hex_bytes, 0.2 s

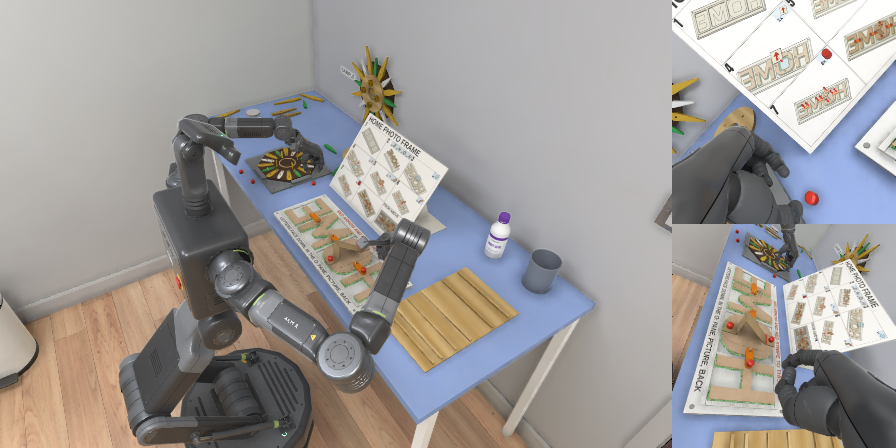R 139 864 824, 0 100 0, -9 0 100, 0, tips 33 78 94, 29 109 121, 5 40 64, -10 38 59, -22 38 55. L -87 998 1465, 0 100 0, -96 0 -28, 16, tips 15 -26 125, 15 -69 126, 7 -44 74, -10 -40 66, -21 -39 59. Base. Camera 1068, 0 66 75, 100 0 0

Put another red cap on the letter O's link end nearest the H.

800800800800800800FFF8008008008008008008008008008008008008008008007F981290A800800800D60800800800800800800800800800800800800800800800800800800
